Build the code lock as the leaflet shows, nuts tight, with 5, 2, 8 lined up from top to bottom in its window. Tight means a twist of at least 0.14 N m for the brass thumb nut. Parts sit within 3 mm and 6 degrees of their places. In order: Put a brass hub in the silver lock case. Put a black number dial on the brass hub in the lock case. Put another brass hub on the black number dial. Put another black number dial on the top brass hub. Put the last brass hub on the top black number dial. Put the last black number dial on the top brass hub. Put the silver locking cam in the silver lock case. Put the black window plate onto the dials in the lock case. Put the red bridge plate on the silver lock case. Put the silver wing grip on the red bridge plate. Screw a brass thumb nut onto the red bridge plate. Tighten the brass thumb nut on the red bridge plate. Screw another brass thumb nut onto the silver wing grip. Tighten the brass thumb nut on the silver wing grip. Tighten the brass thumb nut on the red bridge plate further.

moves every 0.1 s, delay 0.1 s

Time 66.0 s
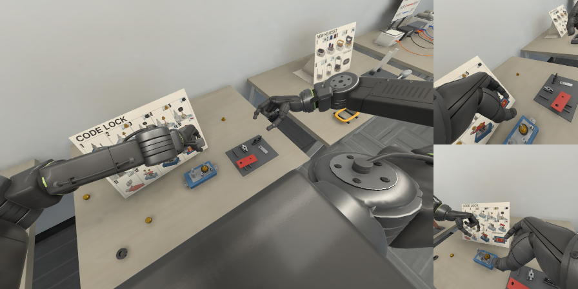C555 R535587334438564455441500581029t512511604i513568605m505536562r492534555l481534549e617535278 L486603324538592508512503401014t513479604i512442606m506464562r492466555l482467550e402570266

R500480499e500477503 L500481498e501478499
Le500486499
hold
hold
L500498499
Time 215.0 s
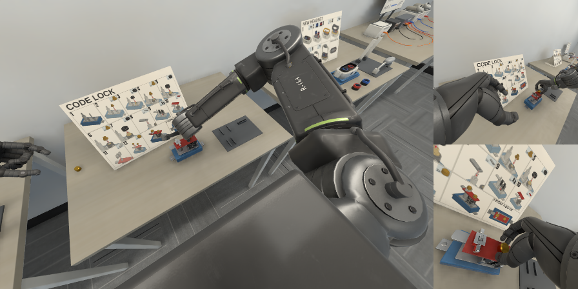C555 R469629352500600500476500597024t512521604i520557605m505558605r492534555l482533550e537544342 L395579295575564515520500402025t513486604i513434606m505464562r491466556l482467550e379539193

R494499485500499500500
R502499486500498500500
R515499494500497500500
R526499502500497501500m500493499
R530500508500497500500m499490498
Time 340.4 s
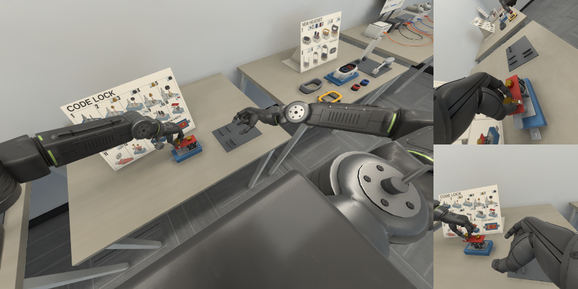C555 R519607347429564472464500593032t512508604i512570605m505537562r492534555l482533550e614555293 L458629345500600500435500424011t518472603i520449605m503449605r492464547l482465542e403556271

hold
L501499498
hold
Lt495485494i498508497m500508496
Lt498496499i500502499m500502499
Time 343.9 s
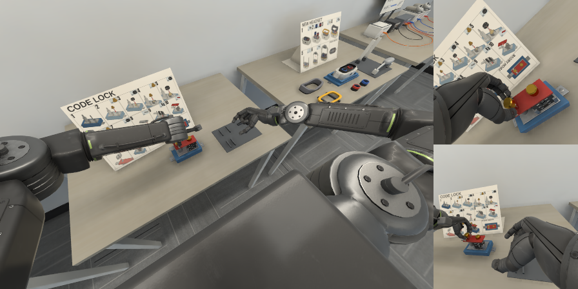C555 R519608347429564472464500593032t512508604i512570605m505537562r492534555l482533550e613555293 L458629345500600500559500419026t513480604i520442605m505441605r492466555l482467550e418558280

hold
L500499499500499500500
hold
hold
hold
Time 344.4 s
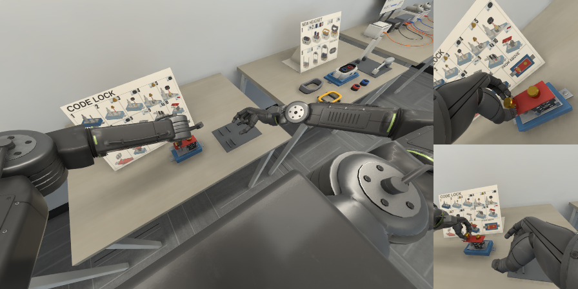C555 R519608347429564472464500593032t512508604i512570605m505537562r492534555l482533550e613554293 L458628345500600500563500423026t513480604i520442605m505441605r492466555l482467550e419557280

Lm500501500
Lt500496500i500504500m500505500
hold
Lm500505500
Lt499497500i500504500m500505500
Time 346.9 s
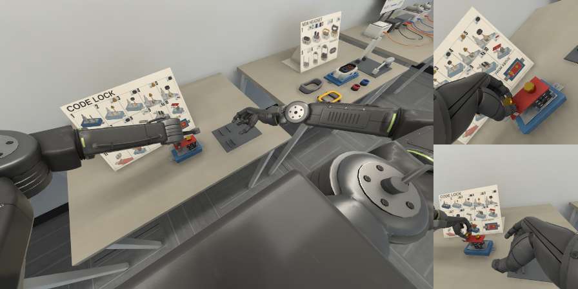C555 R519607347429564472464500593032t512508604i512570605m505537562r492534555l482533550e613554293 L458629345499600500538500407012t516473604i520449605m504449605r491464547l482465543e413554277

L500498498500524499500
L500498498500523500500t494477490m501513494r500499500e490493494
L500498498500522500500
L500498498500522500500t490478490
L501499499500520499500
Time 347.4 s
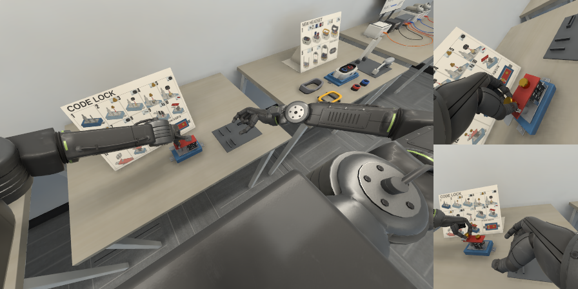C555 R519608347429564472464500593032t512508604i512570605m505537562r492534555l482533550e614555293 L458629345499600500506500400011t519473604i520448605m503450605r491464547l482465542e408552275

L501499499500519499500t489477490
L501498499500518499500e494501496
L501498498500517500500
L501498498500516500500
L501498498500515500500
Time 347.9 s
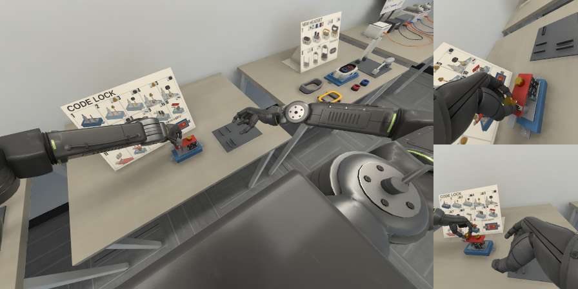C555 R519607347429564472464500593032t512508604i512570605m505537562r492534555l482533550e614555293 L458628345499600500481500402012t514474604i520448605m503450605r491464547l482465542e406551273

L502498498500515499500e498499499
L502498498500515499500e497505498
L502498498500515499500t492476489m501510494
L502498498500515500500
L503498497500515500500t498476490i497517494m501512494
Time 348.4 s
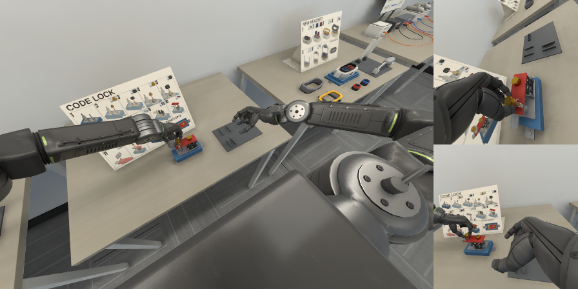C555 R520606347429564472464500593032t512508604i512570605m505537562r492534555l482533550e614554292 L458628345500600500462500408008t504470602i520448605m504452604r491464547l482465542e405551272

L503498496500515500500t513483493i497515495
L503498494500515500500t513489496
L503499493500515500500t512489496i498514495m499511495
L503499493500514499500i498515495
L503499494500512499500i498516494
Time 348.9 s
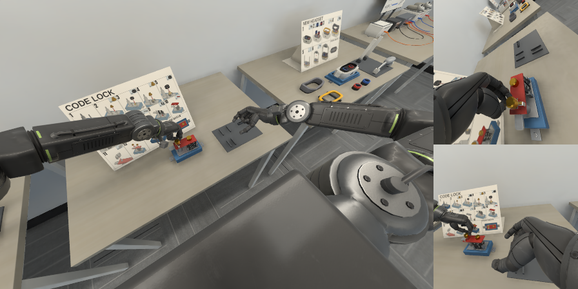C555 R520606347429564472464500593032t512508604i512570605m505537562r492534555l482533550e614554291 L458627345499600501444500417000t503458598i520450605m503454604r491464547l482465542e405551271

L502500494499510499500t512488496m502513494
L501500494499507500500t512487495i498516494
hold
L501501493i497517493m499515492
hold
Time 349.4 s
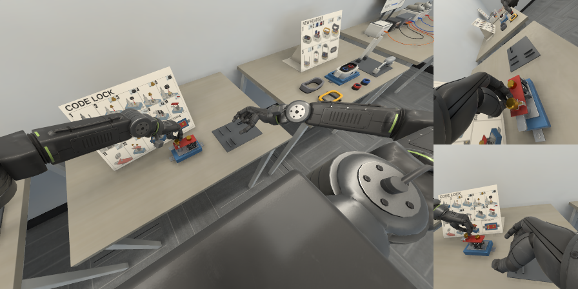C555 R519607347429564472464500593032t512508604i512570605m505537562r492534555l482533550e614554292 L458627345500600501435501424000t504456598i521451606m506453606r491464547l482465542e404554270

Lt511488494
Li494515494
Lt511490496i494513495m500513493l500500501
Lt509502502i495504498m500503497r500502502l501501503
Lt508518505i496492499m501491499r500502506l501502506
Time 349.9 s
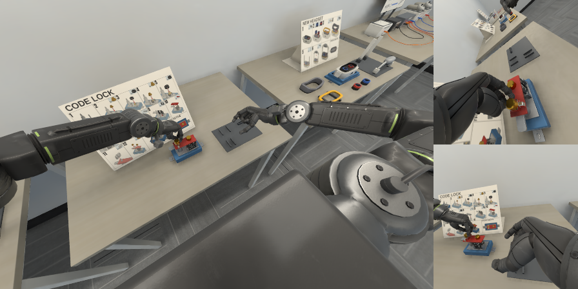C555 R519607347429564472464500593032t512508604i512570605m505537562r492534555l482533550e614554292 L458627345500600501435501424000t502456598i523453606m503454606r491464547l482465543e404554270

Lt507525506i498487500m501487499r500502507l500501504
Lt508529507i499488500m501488500l500501502
Lt510532507i499492500r500501503l500500501
Lt512526504i499498500r500500502l500500501
Lt507507501m501499500
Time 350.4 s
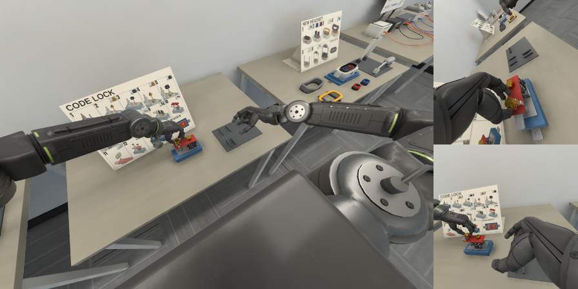C555 R519606347429564472464500593032t512508604i512570605m505537562r492534555l482533550e614554293 L458627345500600500434500424033t510484604i520439605m505440605r491466555l482467548e404554271

Lt502496500l500500501
Lt499492500
Lt498494500
Ll501500501
hold
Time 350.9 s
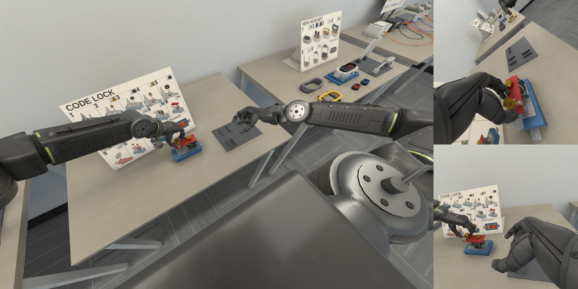C555 R519606347429564472464500593032t512508604i512570605m505537562r492534555l482533550e614554293 L458627345500600500435500424032t513483605i520439606m505439605r491466556l482467549e404554271

Lt500499500
hold
hold
L500499499500495500500t500498500i500501500
L500499499500490500500t500493499i500504499m500503499r500500499
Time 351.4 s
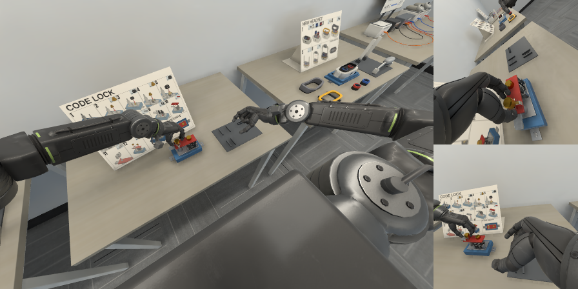C555 R519606347429564472464500593032t512508604i512570605m505537562r492534555l482533550e614554293 L458627345500600500435500424031t513482605i520439606m505439605r491466556l482467550e404554271

L500499498500482500500t500498500i500502500m500502500e502493502
L500499498500475500500t500495499i500503500m500503500
L500500498500469500500t500502500i500499500m500500501
L500499500501466500500
L500499500501466500500
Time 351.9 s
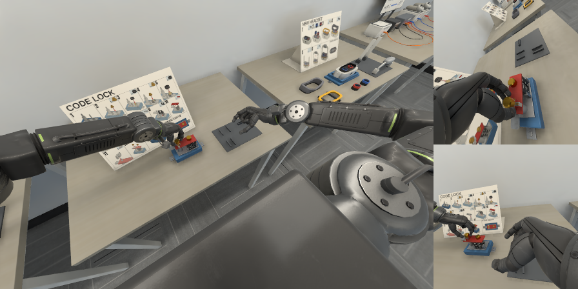C555 R519607347429564472464500593032t512508604i512570605m505537562r492534555l482533550e614554293 L458628344500600499460499408024t513478604i520442605m505441605r491466555l482467550e404553272

L500498500501468500500
L500498500501475500500
L499499500501482500500m499502499
L498499499501489500500
Lm500502499
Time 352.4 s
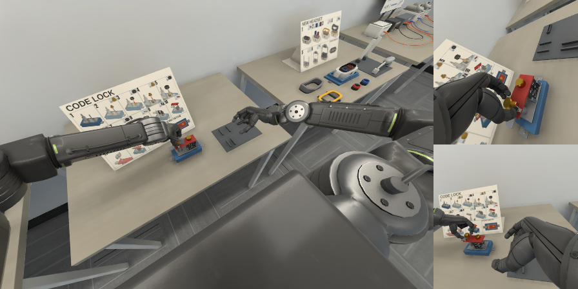C555 R519607347429564472464500593032t512508604i512570605m505537562r492534555l482533550e613554293 L458628345500600500496500400027t513480604i520441605m505441605r491466555l482467550e405556272

hold
hold
hold
hold
Lt500496500i500504500m500504500
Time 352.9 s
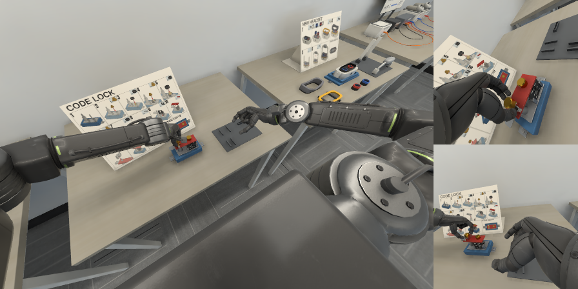C555 R519607347429564472464500593032t512508604i512570605m505537562r492534555l482533550e614554293 L458628345500600500499500400026t513480604i520441605m505442605r491466555l482467550e406557273

hold
Li500504500m500504500
Lt500496500i500504500m500504500
Li500504500m500504500
Lt500501500i500504500m500499500
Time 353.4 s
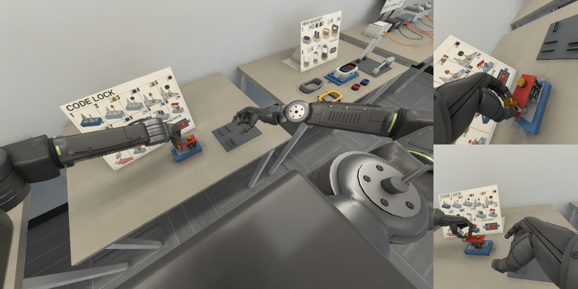C555 R519607347429564472464500593032t512508604i512570605m505537562r492534555l482533550e614554293 L458628345500600500499500400018t513476604i520446605m506446605r491466555l482467550e406557273

Lt500499500i501500500m500501500
Lt501488497i499504499m499506498l500500499
Lt502478493i499508497m499511496r500500497l500500498
Lt502480493i498509497
L500499499t502480493i499509497m500511496l501500498
Lm500511495r500500498l501500498
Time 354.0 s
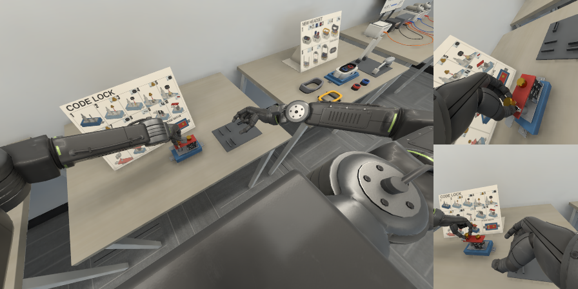C555 R519607347429564472464500593032t512508604i512570605m505537562r492534555l482533550e614554293 L458628345500600500499500400014t513474604i520449605m505447605r492466552l483467547e406557273

Lt501481493r500500498
Lr500500498l500500498
hold
Lm499510496r500500498l500500498
L500499499500501500500
L500499498500506500500
L500499498500511500500r500499498l500499499
L499499498500515500500
L499499499500516500500
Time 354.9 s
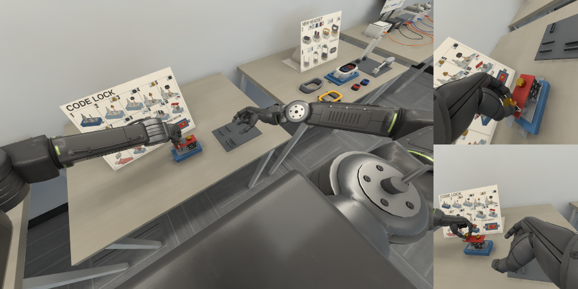C555 R519607347429564472464500593032t512508604i512570605m505537562r492534555l482533550e614554293 L458628345500600500492500400013t513474604i520449605m504447605r492466548l482466544e405556272

L499499499500516500500
L500499499500515500500
L500499498500514500500
L500499498500514500500
L500499498500514500500t497479492i498510497m501510496r500499499l500499499
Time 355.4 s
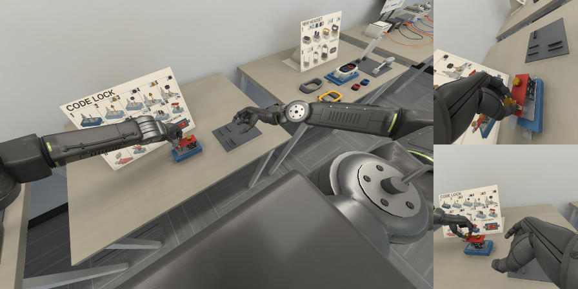C555 R519607347429564472464500593032t512508604i512570605m505537562r492534555l482533550e614554293 L458628345500600500471500404013t516474604i520449605m504449605r492466548l482466543e404554271

L500499498500514500500t497476490i498512496m501511495
L500499498500514500500t497474489i497513495m500512494e503492503
L501499498500515499500t496474489r499499500
L501499498500515499500
L500499498500515500500t494475488i499514494
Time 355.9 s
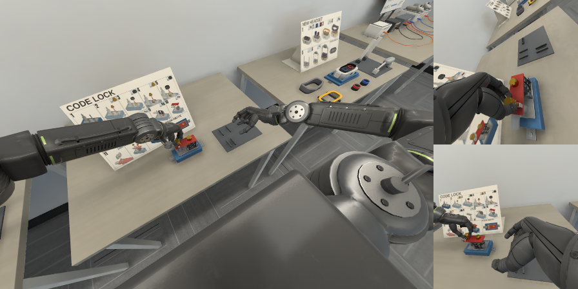C555 R519607347429564472464500593032t512508604i512570605m505537562r492534555l482533550e614554293 L458628345500600500452500412012t518473604i519448605m504449605r491464547l482465542e404552271

L500499498500514500500
L500499498500514500500
L500499498500512500500t491476489i498513495m501512494
L500499498500509500500
hold
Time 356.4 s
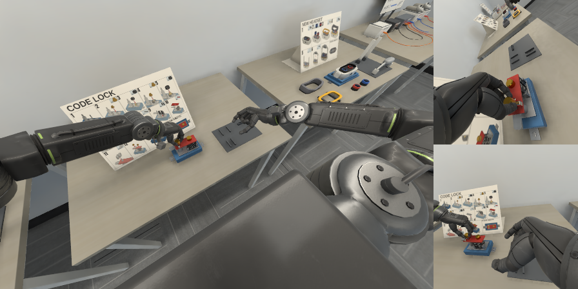C555 R519607347429564472464500593032t512508604i512570605m505537562r492534555l482533550e614554293 L458628345500600500437500422011t519472604i521449605m503449605r491464547l482465542e404555271

Lt489476489
hold
Lt487476488
hold
hold
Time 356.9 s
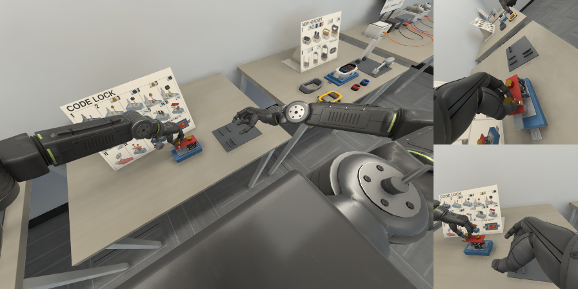C555 R519607347429564472464500593032t512508604i512570605m505537562r492534555l482533550e614554293 L458628345500600500435500424011t519472604i521449605m504449605r491464547l482465542e404555271

Lt494488496i498506498m501506497
Lt501500500i500501500m500501500
Lt500501500i500499500m500499500
Lt500502500i500499500m500498500
L500499498t499502500i500498500m500498500
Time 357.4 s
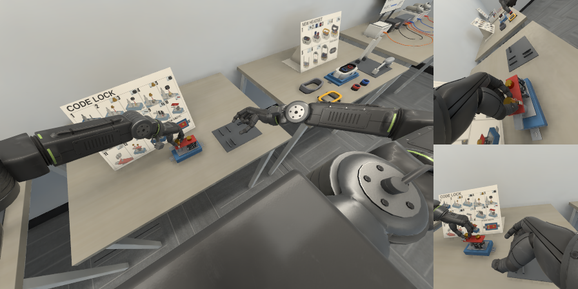C555 R519607347429564472464500593032t512508604i512570605m505537562r492534555l482533550e614554293 L458628345500600500435500424014t520474604i521448605m503448605r491464547l482465542e404555271

Lt499502500i500497500m500497500
Lt497505500i500495500m501495500r500500502l500501503
Lt495505500m501494500r500501503
L500499499i499497500m501497500r501503504l501502505
Lt496501500m501499500r500501505l500501502
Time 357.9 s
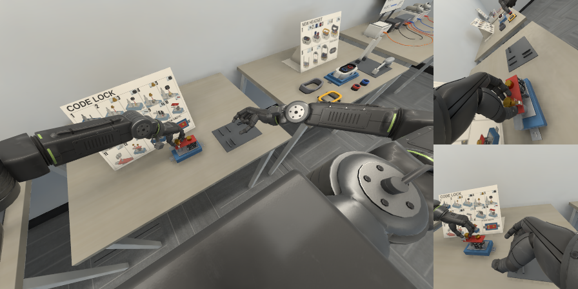C555 R519607347429564472464500593032t512508604i512570605m505537562r492534555l482533550e614554293 L458628345500600500435500424026t515480604i521442605m504441605r491465550l481466546e404555271

Ll501502503
Lr500500503l501501502
Lr500500502l501501502
hold
Lr500500501l500500501
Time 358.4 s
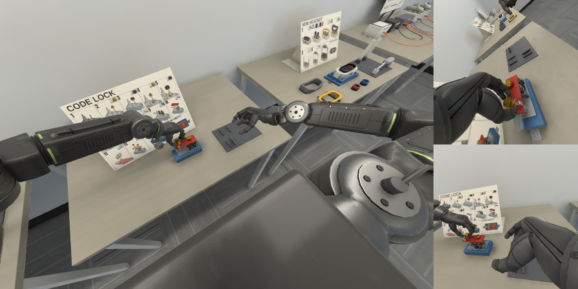C555 R519607347429564472464500593032t512508604i512570605m505537562r492534555l482533550e614554293 L458628345500600500435500424026t513480604i520442605m505441605r492466555l482468549e404555271

hold
hold
Lt500496500i500504500m500505500
hold
Li500504500m500505500
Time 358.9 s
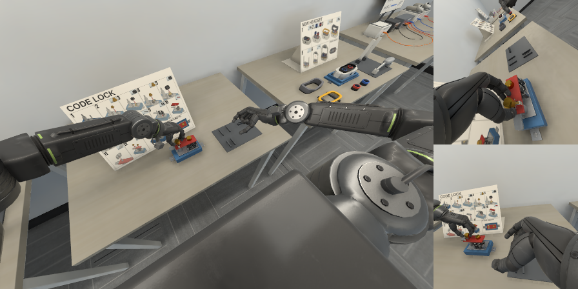C555 R519607347429564472464500593032t512508604i512570605m505537562r492534555l482533550e614554293 L458628345500600500435500424020t513477604i520444605m505445605r492466555l482468550e404555271

Lt500497500i500504500m500505500
Lt499502500i500504500m501500500
Li500504500
Lm500499499
Lt501490498i499503499m499506498l500499500
Lt502480494i498508497m499511496r500500498l501499498
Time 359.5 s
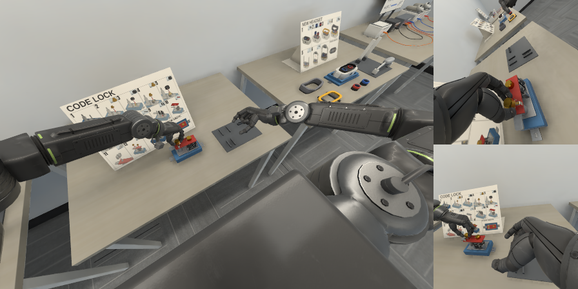C555 R519607347429564472464500593032t512508604i512570605m505537562r492534555l482533550e613554293 L458628345500600500435500424018t513477604i520449605m505446605r492466555l482468550e404555271

Lt503476492i498510496m499513495
Lt501482494i499508497m500510496r500500497
Li499509497m500510496l500500498
Lt501482494r500500498
Lr500500498l500500498
hold
Li498508497r500500498l500499498
hold
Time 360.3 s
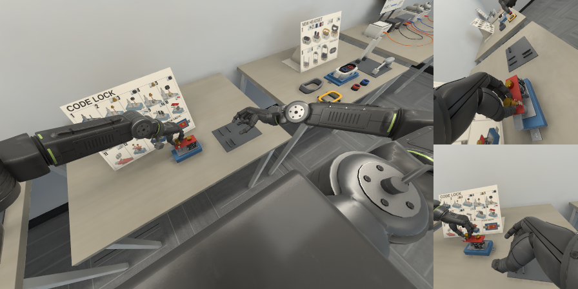C555 R519607347429564472464500593032t512508604i512570605m505537562r492534555l482533550e614554293 L458628345500600500435500424014t513475604i520450605m505447605r492466550l482466545e404555271

L499499498500498500500r500500498l500499498
L499499499500494500500
L499499499500490500500t501481493m499511496r500499498
L500499499500488500500t501479492i498510496m499512495l500499499
L500499499500487500500t502477490i498511495m499513494e502496502
L499499499500487500500t503475490m500513494r500499499
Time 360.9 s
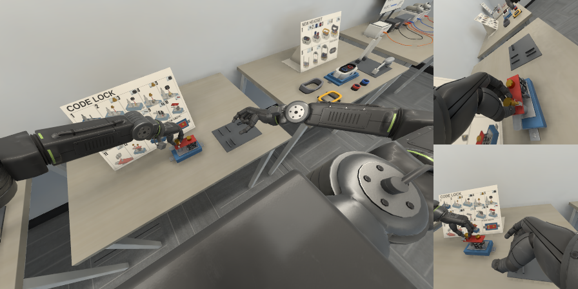C555 R519607347429564472464500593032t512508604i512570605m505537562r492534555l482533550e613555293 L458628345500600500443500418013t512474604i520450605m504448605r492465548l482465543e404553272

L499498499500486500500i498511496
L499498499500486500500t504475489r500499499
L499498499500486500500
L499499499500487500500
L499499499501487500500
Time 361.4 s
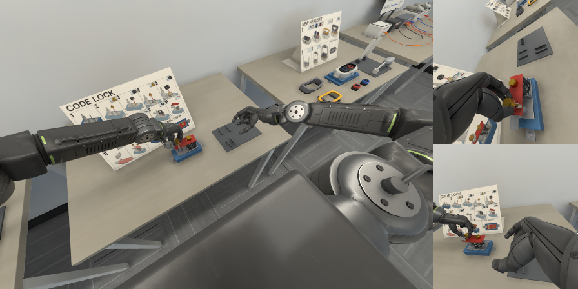C555 R519607347429564472464500593032t512508604i512570605m505537562r492534555l482533550e613554293 L458628345500600500459500409013t509474604i520451605m505447605r492464547l482465543e404553272

L498499499501487500500t507475490m500515493
L498498500500486500500
L498499500500486500500
L498499499500486500500t509475489m498515493
L499499499500486500500
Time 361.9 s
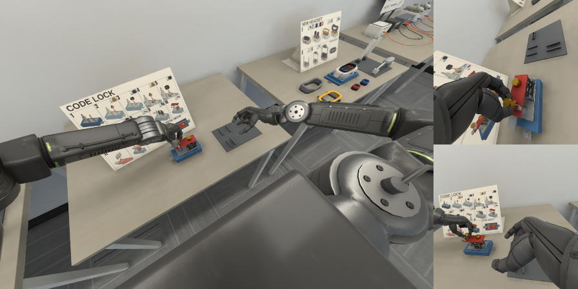C555 R519607347429564472464500593032t512508604i512570605m505537562r492534555l482533550e613554293 L458628345500600500476500403013t508475604i520451605m507447605r492464547l482465543e404556271

L498499499500488500500t511474489
hold
hold
hold
Lt512474489
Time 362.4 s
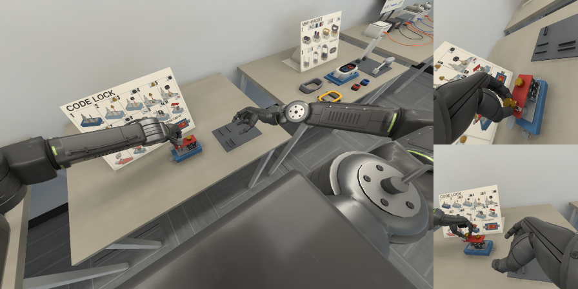C555 R519607347429564472464500593032t512508604i512570605m505537562r492534555l482533550e613554293 L458628345500600500488500401013t508474604i520450605m506448605r492464547l482465543e404557272

hold
Lt513474489
L500498499500495500500
L500498499500491500500
L500498499500488500500
L500499499500486500500t513473488i498512495
L500499499500486500500
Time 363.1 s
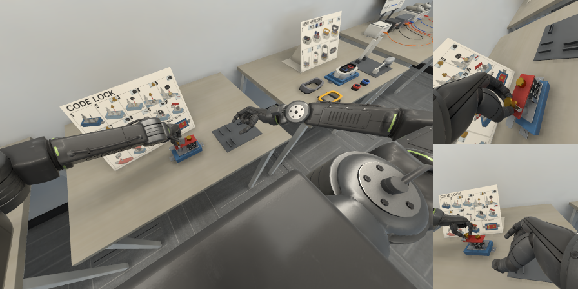C555 R519607347429564472464500593032t512508604i512570605m505537562r492534555l482533550e614554293 L458628345500600500497500400013t509475604i520450605m506448605r492464547l482465543e406558272

L501499499500485500500
L501499499500486500500
L500499499500486501500
L499498498500490500500t504475489m499514493
Lt492486493i498508496m499512494
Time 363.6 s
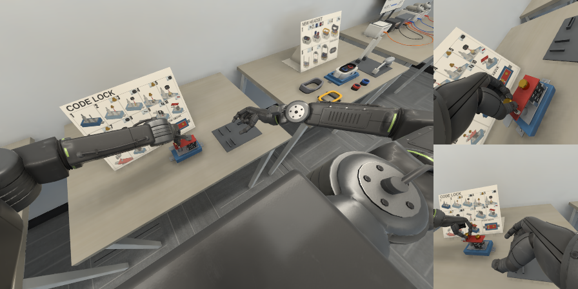C555 R519607347429564472464500593032t512508604i512570605m505537562r492534555l482533550e613554293 L458628345500600500516500401000t525458598i520453604m506450604r492464547l482465543e408560273

Lt492492497i498510496m499513494
hold
hold
Lt492491496i498512496m497514494
Lt493495498i499510497m497512495r500500501l500500501
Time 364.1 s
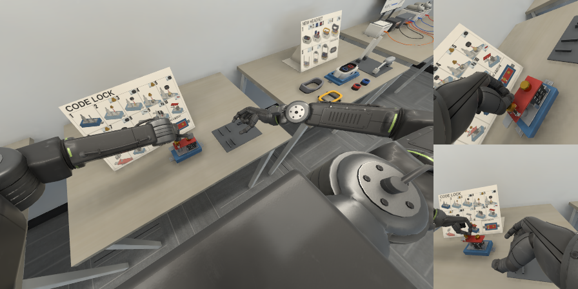C555 R519607347429564472464500593032t512508604i512570605m505537562r492534555l482533550e613554292 L458628345500600500519500402000t524456598i519453604m507450605r492464547l482465543e408560273

Lt491507503i500501500m499503498l501502502
Lt492521506i501490501m501492500r500501505l500501504
Lt491526506i501487500m501489500r500502507l500501504
Lt489530506i501489500m500489500l500501503
Lt488532505m500494500l500500502
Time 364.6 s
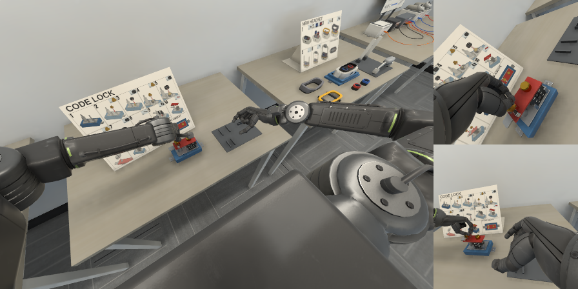C555 R519607347428564472464500593032t512508604i512570605m505537562r492534555l482533550e613554293 L458627345500600500520500402018t521471602i520442605m506441605r492466553l482466547e407560274

Lt486524501r500500502
Lt496504500l500500501
Lt500494500m500501500l501501502
Lt503491500
Lt502494500
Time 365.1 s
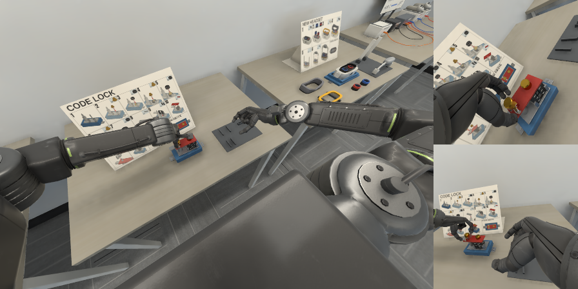C555 R519607347429564472464500593032t512508604i512570605m505537562r492534555l482533550e613554293 L458628345500600500519500402033t511485604i520440605m506439605r492466555l482467549e408560274

Lt501497500
hold
hold
L500499499500505500500t500498500i500502500m500502500
L500499499500510500500t501497500i500501500
L499499498500519500500t501489498i499505499m500505498r500500498l500500499e493493496
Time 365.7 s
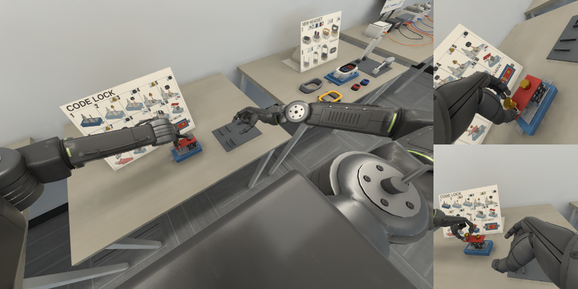C555 R519607347429564472464500593032t512508604i512570605m505537562r492534555l482533550e613554293 L458628345500600500515500401028t512481604i520441605m506441605r492466555l482467550e407560273

L499500498500526500500t500499500i500501500m500501500r499500500l500500501
L499500498500531500500t500493498i500504499m500504499r500500499l500500499
L499499498500534500500t499504501i500498501m500498501r500500501l500500501
L500499498500536500500t500503501e495485497
L499499499500536500500t500505502
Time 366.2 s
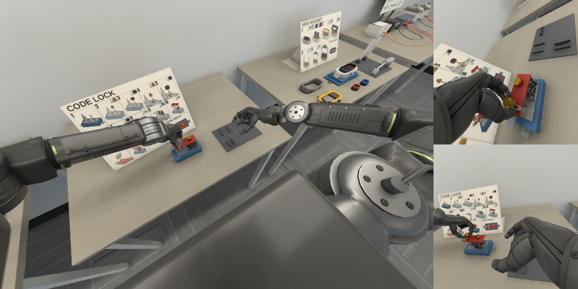C555 R519607347429564472464500593032t512508604i512570605m505537562r492534555l482533550e614555293 L458629345499600499474499404024t513478604i520442605m506443605r492466555l482467550e404556271

L499499499501536499500t500502500
L499498500501536499500
L499498500501536499500
L499498499501536500500
L500499498501537499500
